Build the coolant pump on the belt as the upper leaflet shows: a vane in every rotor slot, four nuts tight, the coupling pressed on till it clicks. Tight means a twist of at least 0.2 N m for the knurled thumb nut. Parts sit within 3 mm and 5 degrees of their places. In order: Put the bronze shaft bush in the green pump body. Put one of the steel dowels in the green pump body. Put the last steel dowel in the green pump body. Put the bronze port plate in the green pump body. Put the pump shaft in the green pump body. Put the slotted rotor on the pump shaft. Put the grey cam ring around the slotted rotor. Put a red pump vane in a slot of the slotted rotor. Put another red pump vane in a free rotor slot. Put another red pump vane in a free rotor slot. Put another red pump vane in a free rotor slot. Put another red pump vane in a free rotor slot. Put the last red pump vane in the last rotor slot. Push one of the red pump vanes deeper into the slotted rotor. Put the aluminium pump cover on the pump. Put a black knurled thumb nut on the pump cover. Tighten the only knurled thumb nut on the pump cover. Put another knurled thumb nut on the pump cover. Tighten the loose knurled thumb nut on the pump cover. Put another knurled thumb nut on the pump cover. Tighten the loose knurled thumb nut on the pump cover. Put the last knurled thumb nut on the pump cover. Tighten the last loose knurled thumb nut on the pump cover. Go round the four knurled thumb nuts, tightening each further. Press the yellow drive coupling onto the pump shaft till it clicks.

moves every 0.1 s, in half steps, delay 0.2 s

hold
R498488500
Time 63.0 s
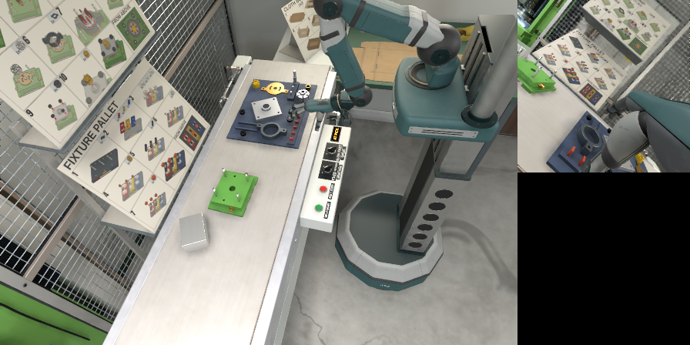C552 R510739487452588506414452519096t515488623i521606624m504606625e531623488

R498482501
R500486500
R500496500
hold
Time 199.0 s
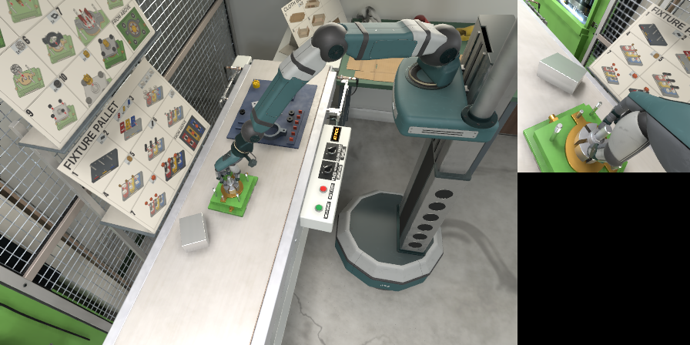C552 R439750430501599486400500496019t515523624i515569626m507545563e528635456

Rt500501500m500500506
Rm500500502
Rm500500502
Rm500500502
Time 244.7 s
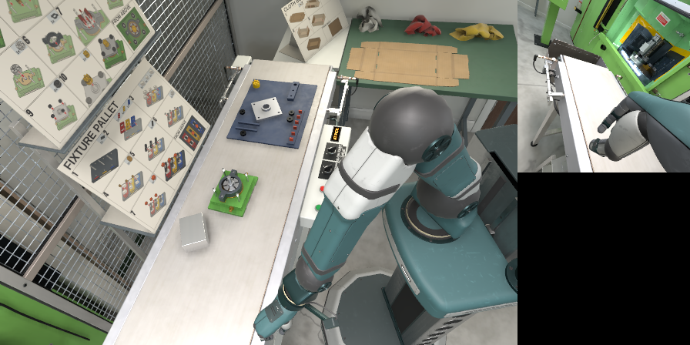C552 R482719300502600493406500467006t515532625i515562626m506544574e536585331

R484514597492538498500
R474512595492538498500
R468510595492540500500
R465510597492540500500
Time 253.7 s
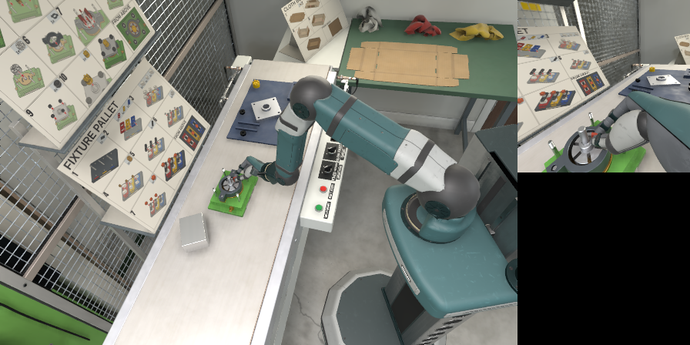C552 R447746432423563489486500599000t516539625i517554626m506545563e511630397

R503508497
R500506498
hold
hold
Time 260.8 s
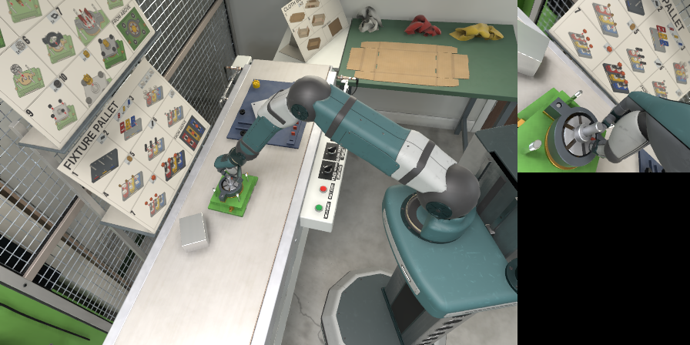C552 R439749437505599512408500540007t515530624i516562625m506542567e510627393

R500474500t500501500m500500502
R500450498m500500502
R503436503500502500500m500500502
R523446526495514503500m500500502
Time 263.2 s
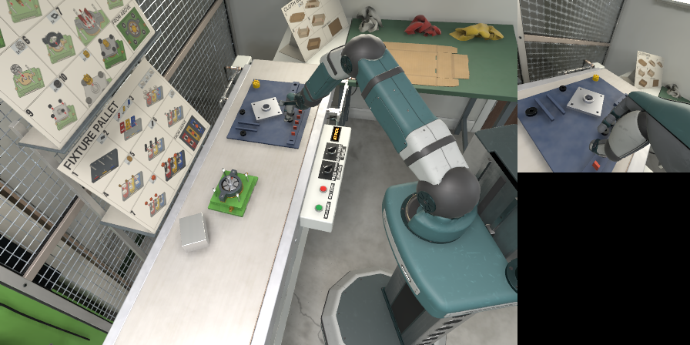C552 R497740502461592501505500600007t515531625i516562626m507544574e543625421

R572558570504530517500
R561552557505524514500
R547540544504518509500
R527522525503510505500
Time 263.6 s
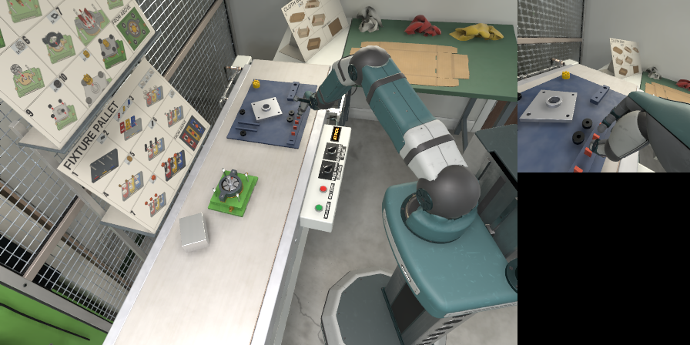C552 R510751516452587512525501597007t515531625i516562626m507544574e549639428

hold
hold
hold
R486506505500498500500
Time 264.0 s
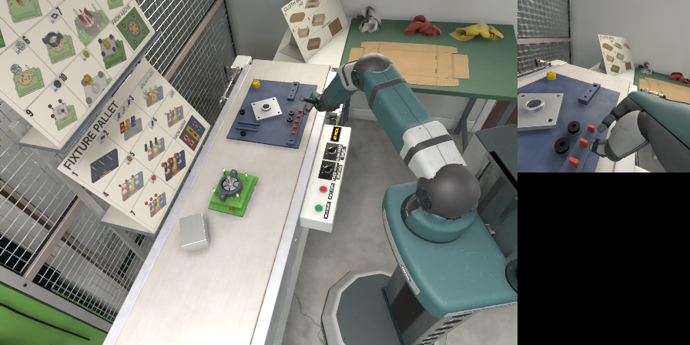C552 R514754519450585515530500596007t515531625i516562626m507544574e551642430

R473514508500496500500
R472526508
R483532504500498500500
R493530503
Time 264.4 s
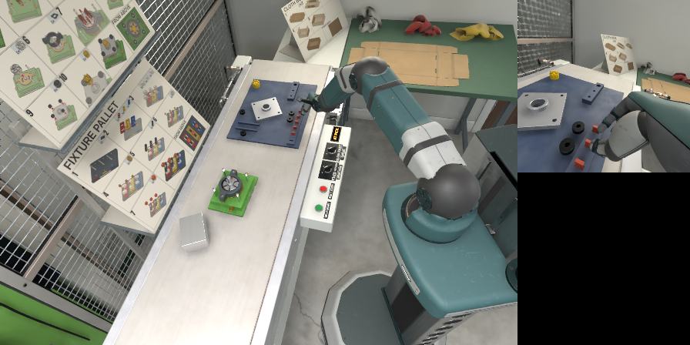C552 R510757521450586514528500596007t515531625i516562626m507544574e549647430

R498524501
R500514500
hold
hold
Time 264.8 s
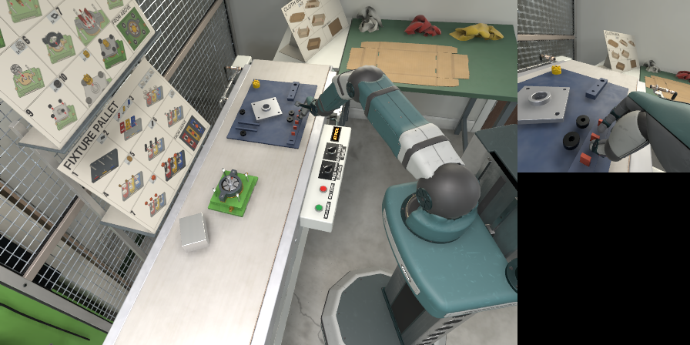C552 R509762521450585514527500596007t515531625i516562626m507544574e549652430

Rt500506500i500495500
hold
Rt500506500i500494500
Rt500505500i501494500
Rt500505500i501494500
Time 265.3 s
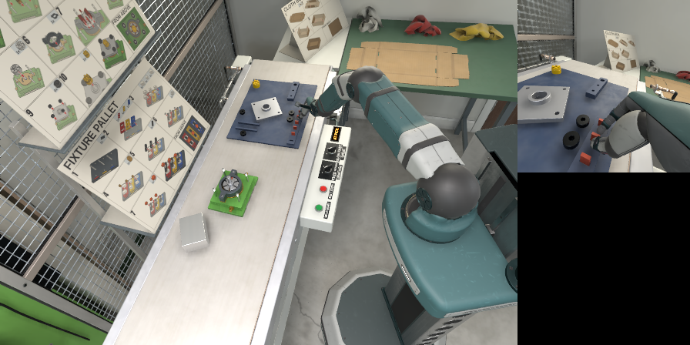C552 R509762521450585514527500596000t515537625i516558626m507544574e549652430

Rt500501499
Rt500505498i501494498m500500499
Rt501510496i502491496m500500497
Rt501514495i501490495
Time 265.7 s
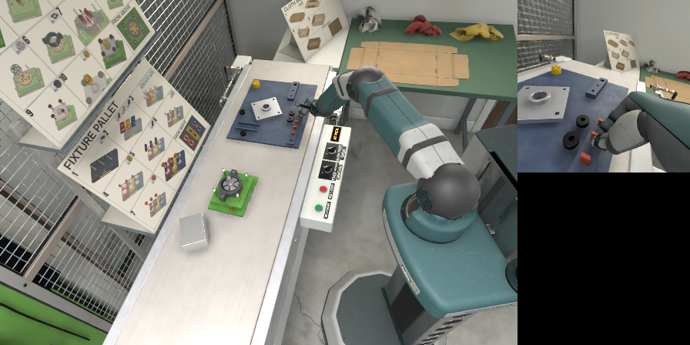C552 R509761521450585514527500596000t515537625i517554626m507544574e549652430

Rm500500497
Rt501513496i501489496m500500497
Ri502488496m500500497
Rm500500497
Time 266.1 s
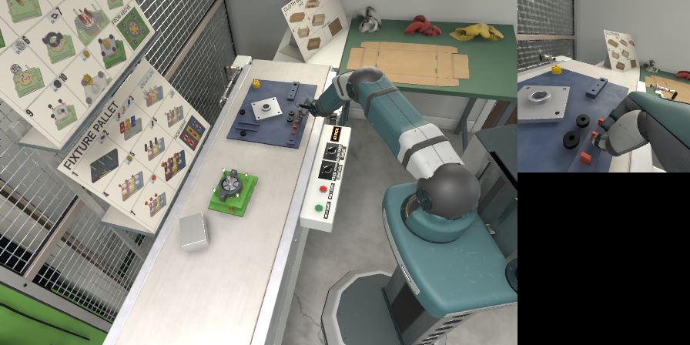C552 R509762521450585514527500596000t515539624i516554625m507544570e549652430

R500496500
R500476500m500500497
R497452497
R483434477500496500500
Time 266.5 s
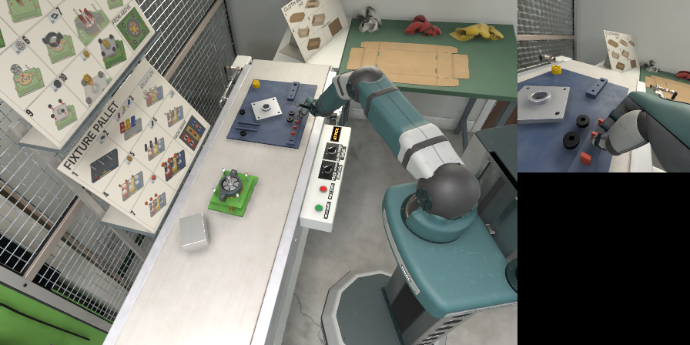C552 R509760521450585514527500596000t515539624i516554626m507544567e549650430

R466426453500492500500m500500497
R453426436500488498500
R445432428499486498500
R441440420498486500500t502512496m500501499
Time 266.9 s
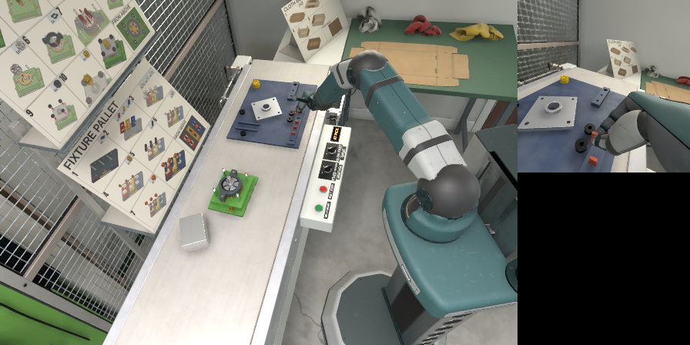C552 R503745513449585512523500597000t515539624i516554626m507544564e546634426

R438450416498484500500
R432462412498482500500
R429474408498482500500
R428488405498482500500
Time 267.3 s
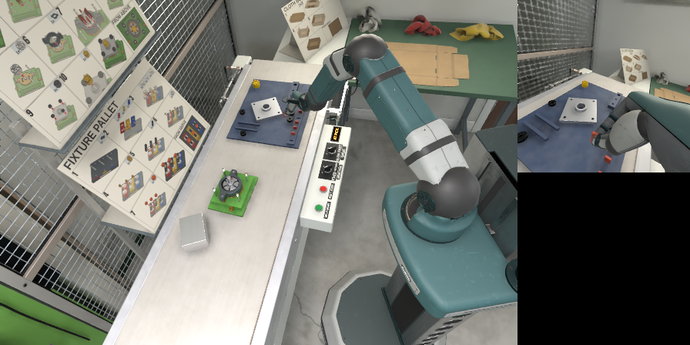C552 R491735496449586507512500599000t515539624i516554626m507545563e541620418

R430496406500480500500
R427500407500480498500
R427500407499480498500
R428498405498478500500
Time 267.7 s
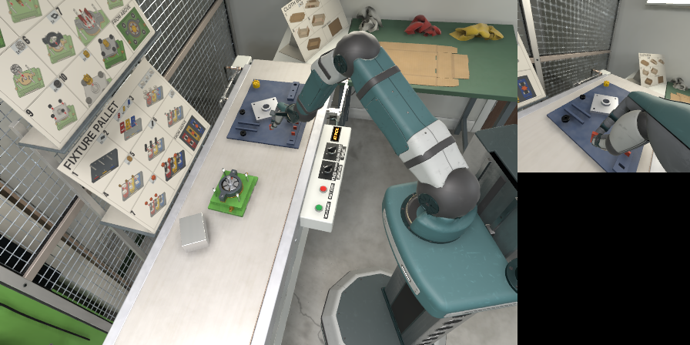C552 R478733477449586500499500600000t515539624i516554626m507545563e534615410

R430500404500478500500
R430500406500478500500
R427500407500478500500
R428500405498478500500
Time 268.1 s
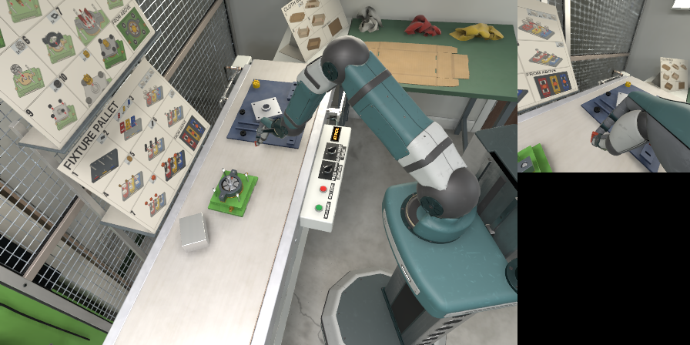C552 R464733458451587492484500599000t515539624i516554626m507545563e527613403

R430506406498478500500
R438524414500480500500
R447546428500484500500
R467558457500490500500
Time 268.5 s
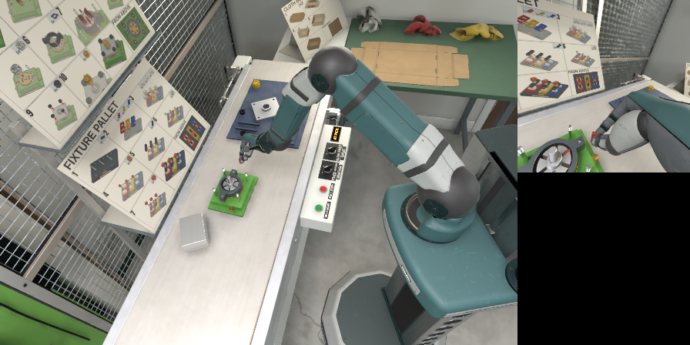C552 R450735439453587485469500595000t515539624i516554626m507545563e519613395

R486556482
R497536495
hold
hold
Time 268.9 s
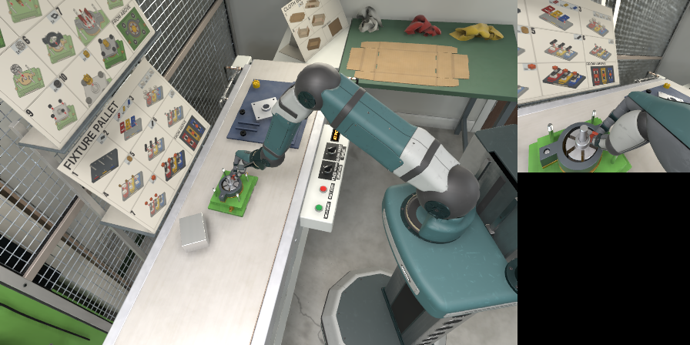C552 R446746434454587482465500593000t515539624i516554626m507545563e514622395

hold
R502506500
R504510499
R504508499
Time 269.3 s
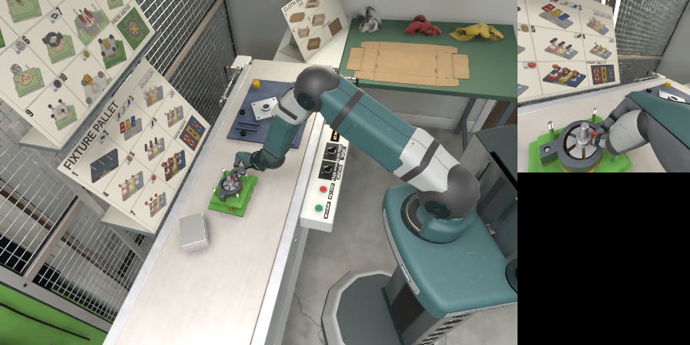C552 R446746434454587483465500594000t515539624i516554626m507545563e513622395

R502504499
R500502498
hold
R500502502
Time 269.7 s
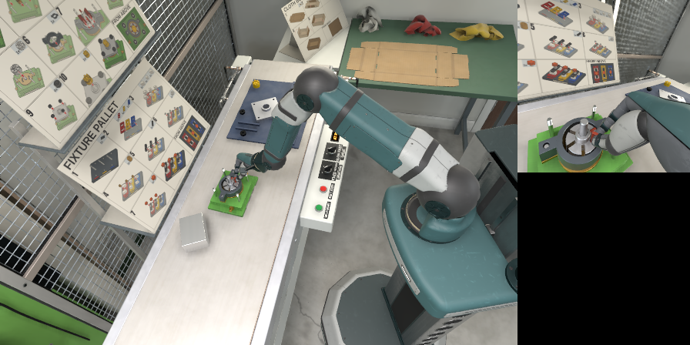C552 R447747433454587483465500594000t515539624i516554626m507545563e513623395

R499502504
hold
hold
R500500498
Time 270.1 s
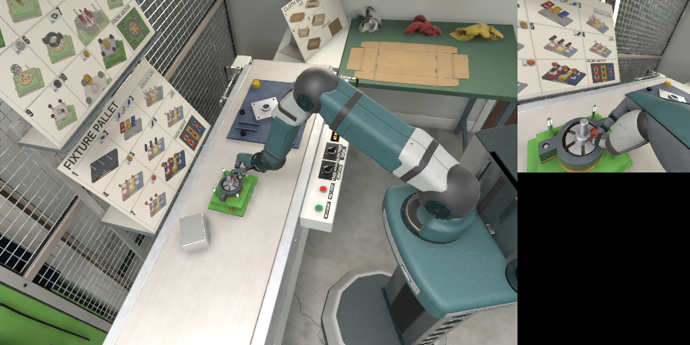C552 R446748434454587483465500594000t515539624i516554626m507545563e513623396

R501500494
R501500496
hold
R499500504
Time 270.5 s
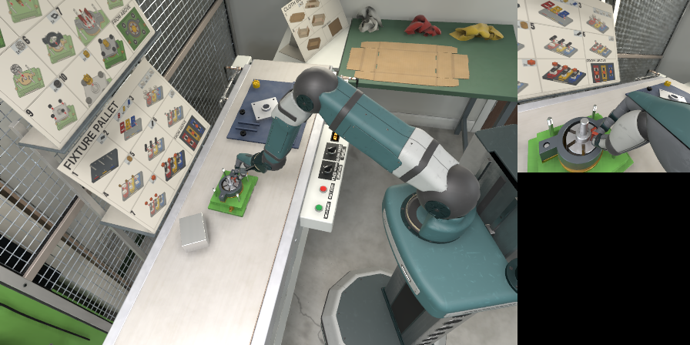C552 R447748433454587482465500594000t515539624i516554626m507545563e513623395

R499500504
hold
hold
R500502500
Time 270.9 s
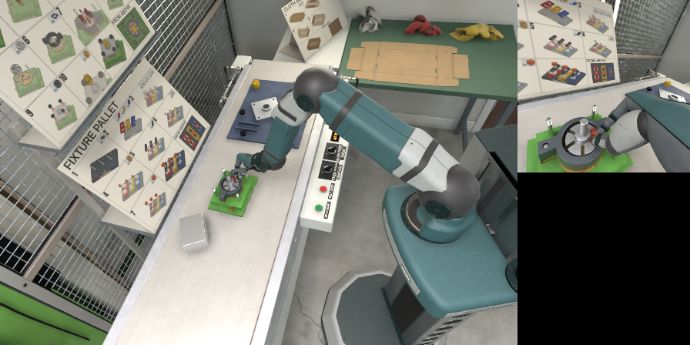C552 R446748434454587483465500594000t515539624i516554626m507545563e513623396

R500502498t503512496
R500502498
R500502500
R500502500
hold
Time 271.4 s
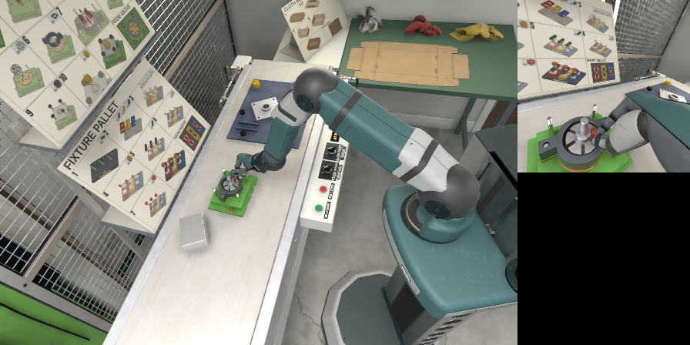C552 R447748433454587483465500594000t516539624i516554626m507545563e513624396

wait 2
R498504500500498498500
R496508501501494494500
R493506503505488487500
R492502506508484483500
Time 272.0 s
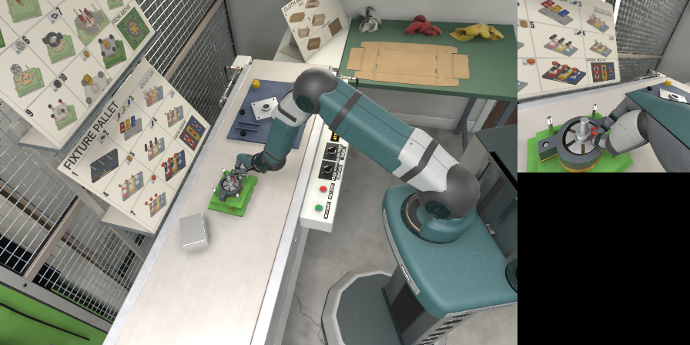C552 R446749433455587482464500593000t516539624i516554626m507545563e512624396

R492498506510480482500
R494498507511478480500
R492498506511476480500
R492498506510476482500
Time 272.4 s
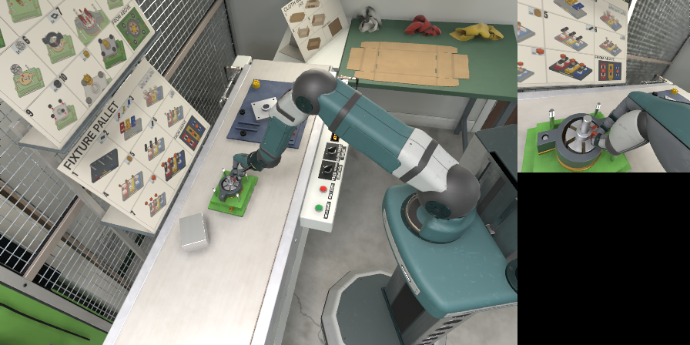C552 R445750434468593483452500588000t516539625i516554626m507545563e512624395

R492498506512476484500
R492498506512476484500
R492500508512476484500
R492500508514474485500
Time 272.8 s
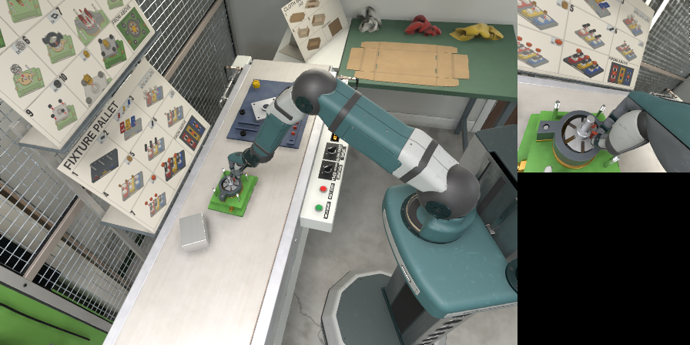C552 R444749435483598487438500579000t516539625i516553626m507545563e512624395

R492500506513474487500
R490500506515474489500
R488500506515474489500
R489500504515474489500
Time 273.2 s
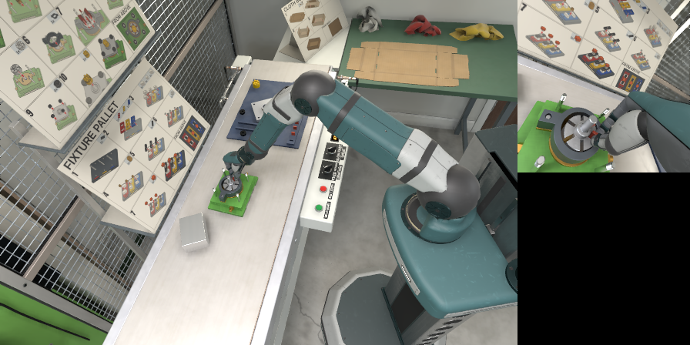C552 R443749436495600494425500566000t517538625i516553625m507545563e511625395

R489500504515474489500
R491500504516474491500
R489500504516474491500
R489500502516474493500
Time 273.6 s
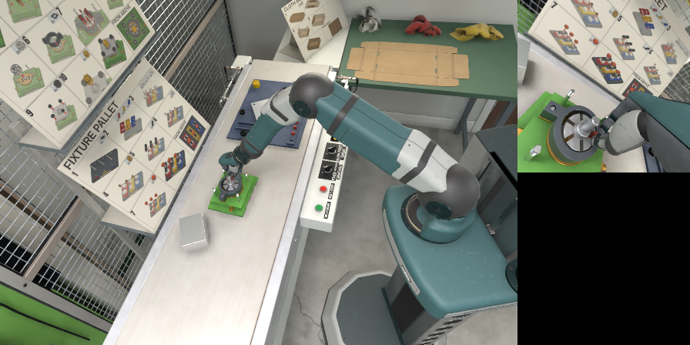C552 R442749437503600504414500551000t517538625i516553625m507545563e510626394

R489500502516476493500
R492500500515478495500
R493502496511486498500
R496502493504492499500
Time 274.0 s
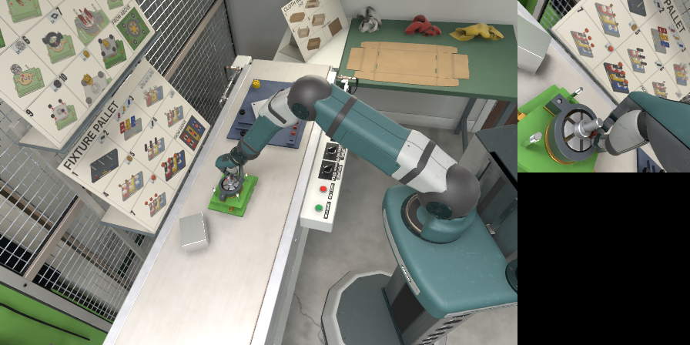C552 R440749438506599515407500536000t517538625i516553625m507545563e510627393

R497502493
hold
hold
hold
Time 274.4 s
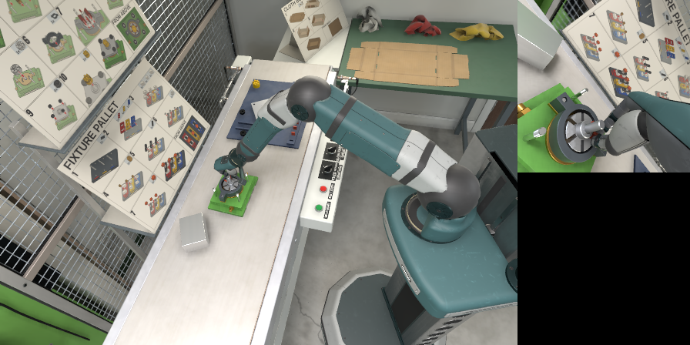C552 R439749437506598520404500530000t516538625i516553625m507545563e509627393

Rt501507498i501495498
Rt500501500i500499500
Rt500498500i500502500
Rt500496500i499504500
Rt500493499i499508499m500500502
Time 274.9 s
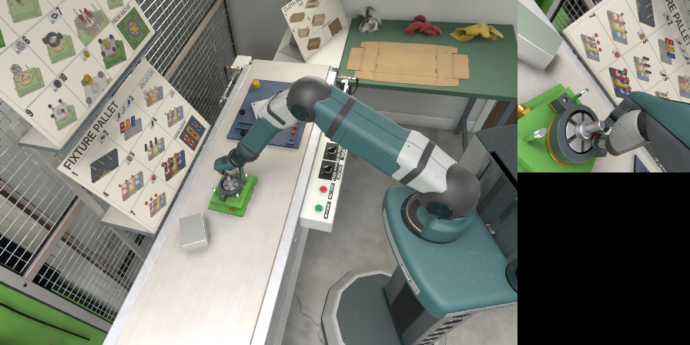C552 R439749437506598520404500530000t515537625i516553626m507545563e509627393

Ri499508500m500500504
Rt500497499m500499504
Rt500501500m500499507
R500492500t500501500m500500504
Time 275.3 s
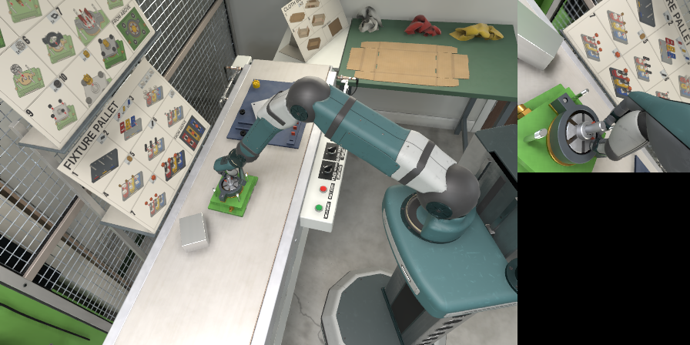C552 R439750436506598520404500530007t515530624i516561625m507545566e509627392

R500482500t500501500m499501504
R500464500m499500502
R500442500m500500502
R509438512498506501500m500500502
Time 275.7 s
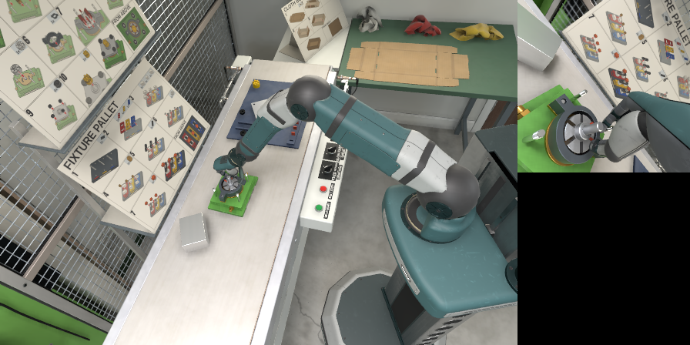C552 R439747436506598520405500530007t515531624i515562625m506544571e510624392

R530456532491520502500m500500502
R546478550486530505500
R552490559486534507500
R552498559486536507500
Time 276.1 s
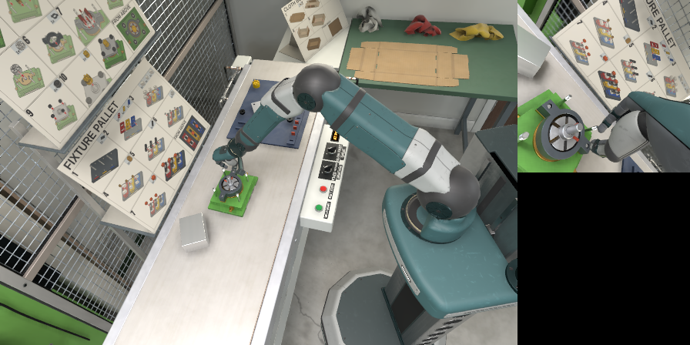C552 R443737440506599515408500538007t515531624i515562625m506544573e515617393

R552500557486536507500
R555500556488534509500
R554498558489534510500
R554500558489536510500
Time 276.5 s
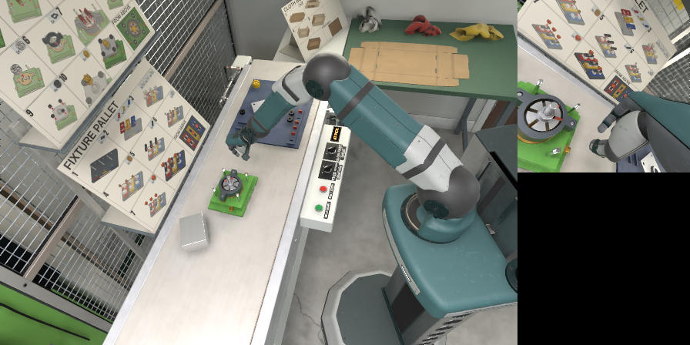C552 R453736452503600504420500560007t515531624i515562625m506544574e521616399

R556500558489536512500
R557500556491536512500
R557500556491534512500
R557500556493534513500
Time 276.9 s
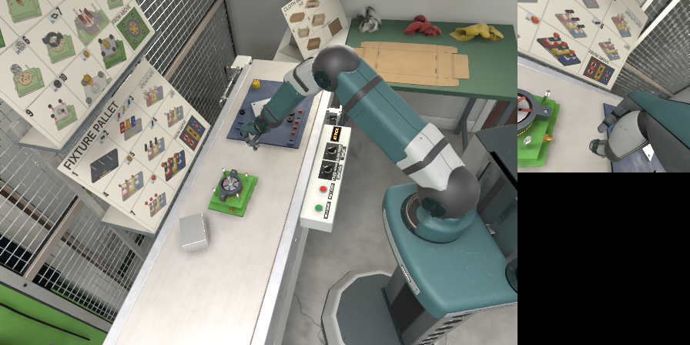C552 R464736463495600496438500578007t515531624i515562625m506544574e526616404

R556500558493534513500
R558500559492536515500
R561500557494536515500
R561502557496534516500
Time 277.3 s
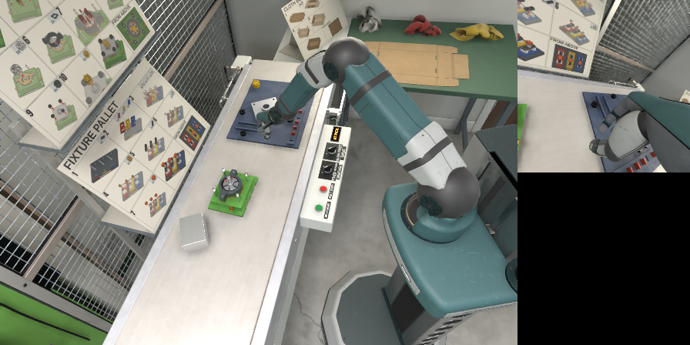C552 R474736473486599493457500590007t515531624i515562625m506544574e531616408

R562504560496534516500
R562510560498534518500
R564518560498534518500
R566528561500534518500
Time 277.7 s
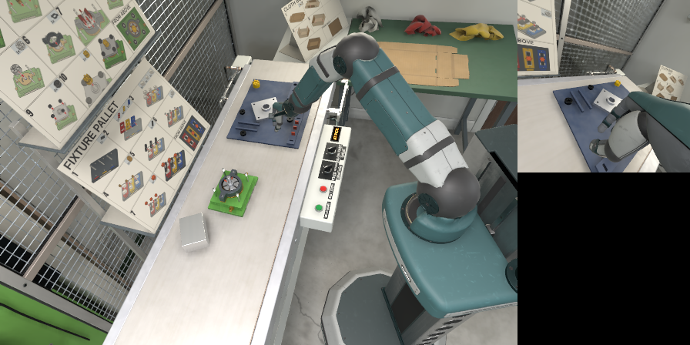C552 R485736485473596494481500598007t515531624i515562625m506544574e537618414

R567538563502534519500
R569548563502534519500
R571554566504532519500
R566554559504528517500
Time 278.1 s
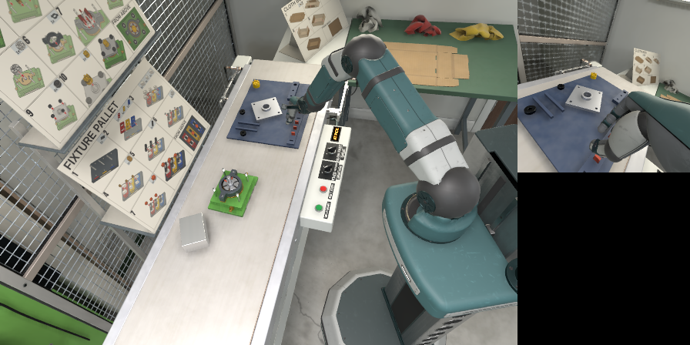C552 R499743499458591503508500600007t515531624i515562625m506544574e544627422

R555544548505522514500
R536530531504514509500
R519514515501508504500
hold
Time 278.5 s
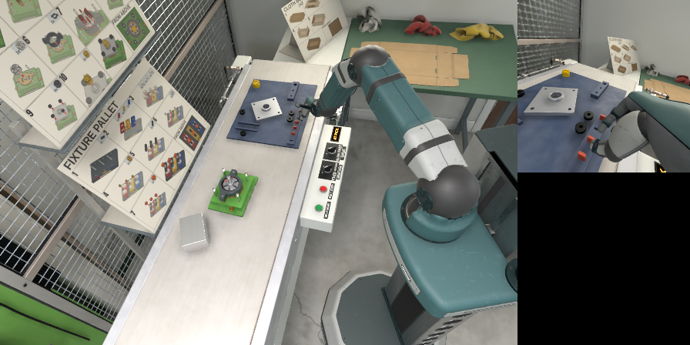C552 R510753511450585514526500596007t515531624i515562625m506544574e549638428

hold
hold
R485506505500498500500
R472514508500496500500
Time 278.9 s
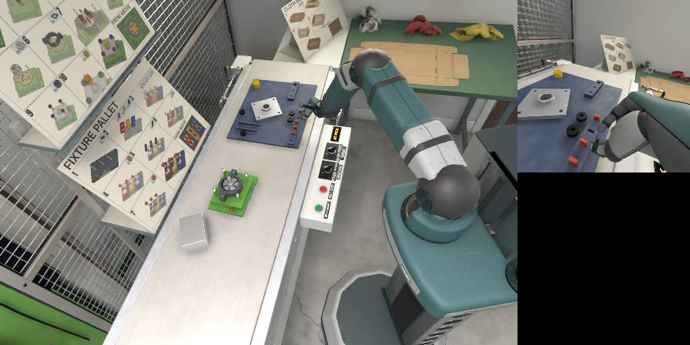C552 R512754512449585515528501596007t515531624i515562625m506544574e549638428

R472524508500496500500
R482530506
R493532503
R498524500
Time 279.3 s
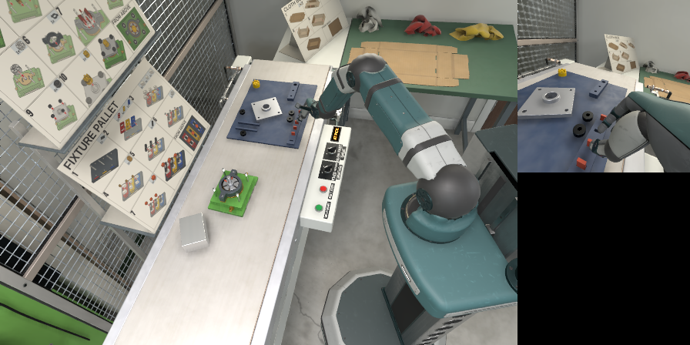C552 R507757513449585513526501596007t515531624i515562625m506544574e547644429

R500512500
hold
hold
hold
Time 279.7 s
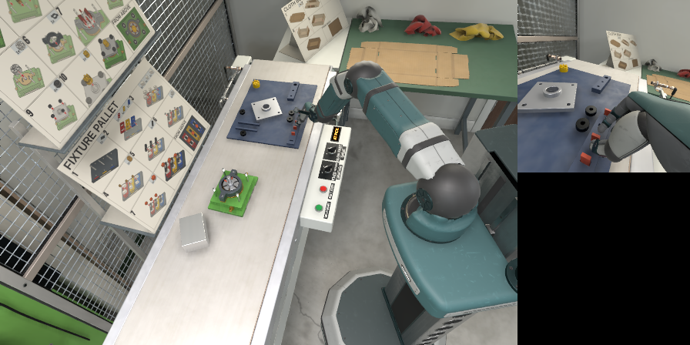C552 R506762513448585513526501597007t515531624i515562625m506544574e547647429

Rt500504500i501495500
hold
Rt500504500i500495500
Rt500504500i500495500
Rt500504500i500495500
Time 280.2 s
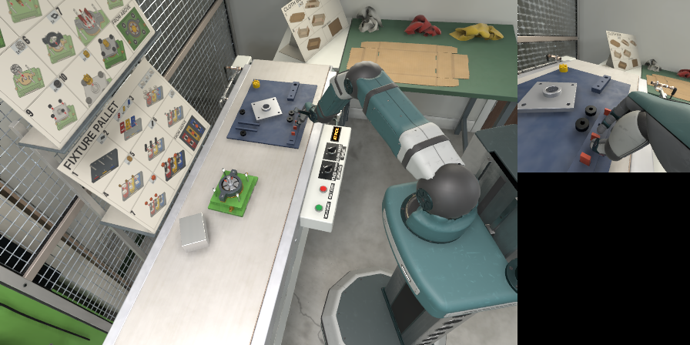C552 R506761513448585513526501597002t515535624i516558626m506544574e547647429

Rt500504500i501494500
Rt500501500i501496500
Rt500504499i501495498
R500502500t501509497i502491496m500500497
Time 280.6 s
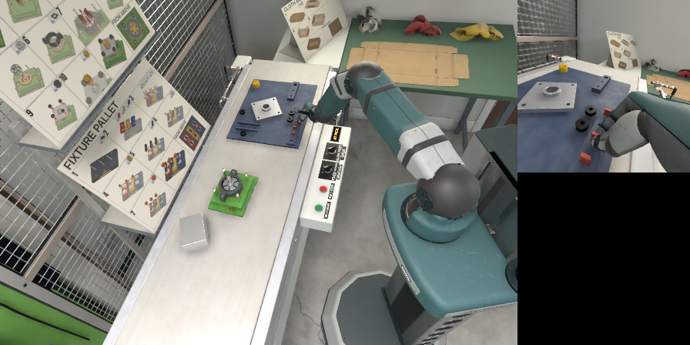C552 R506761513448585514526501597000t515537625i516555626m506544574e547647429

Rt501512495i502489495
Rm500500497
Rt501512496i501489496m500500497
Rm500500497
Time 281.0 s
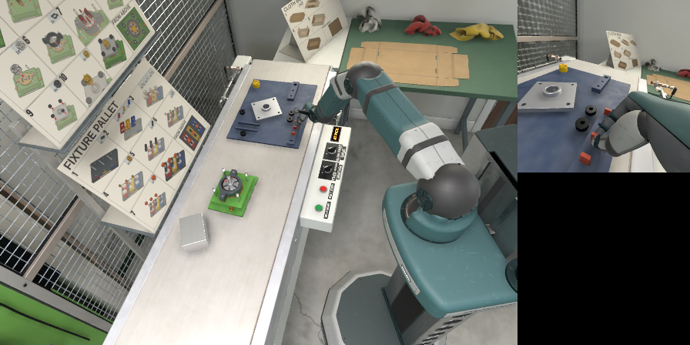C552 R506762513448585513526501597000t516538624i517553625m506544571e547648429

Rm500500497
hold
R500488500m500500497
R500466500
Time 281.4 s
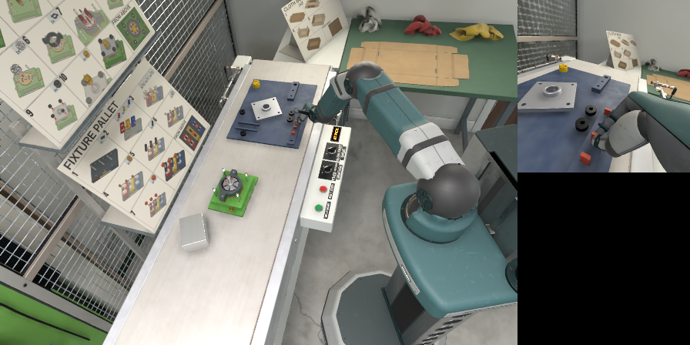C552 R506762513448585513526501597000t515538624i516553625m506544568e547647429

R493446488500498500500
R476434470500494500500m500500497
R460430450500490500500
R451432437500488500500
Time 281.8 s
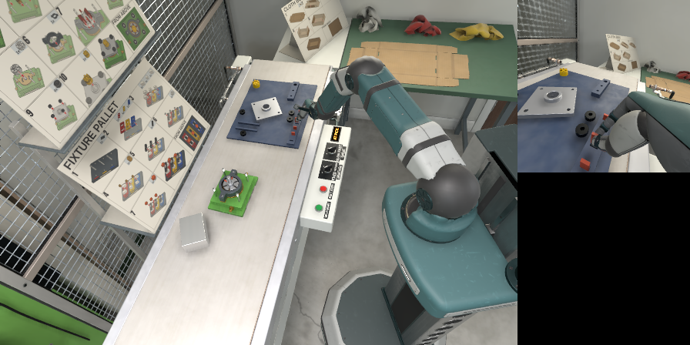C552 R506756513448585513526500597000t515538624i516553625m506544565e547642428

R446438430500488500500
R441442427500486500500
R438452422500486500500
R435466419498484500500
